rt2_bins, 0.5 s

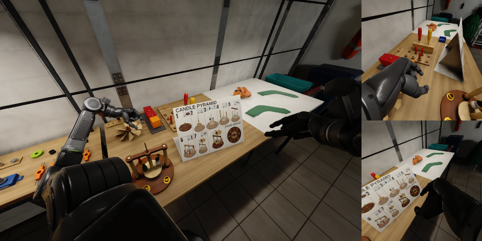R 460 48 335, 1 64 -77, 100 -1 0, 21, tips 15 21 124, 15 72 126, 6 44 75, -10 40 66, -21 39 59. L 252 572 172, 21 -60 -77, -95 -31 -1, 19, tips 15 -23 124, 15 -71 126, 6 -43 72, -10 -41 65, -22 -39 58. Base. Head 44 39. Camera 57 62 605, 55 54 -64, 70 -72 -1

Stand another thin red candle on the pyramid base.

0 129 128 128 128 128 128 197 128 128 128 128 128 128 128 128 128 128 128 128 128 128 128 210 169 139 123 127 171 205 128 128 128 128 128 128 128 128 130 128 128 128 129 128 129 128 128 128 128 128
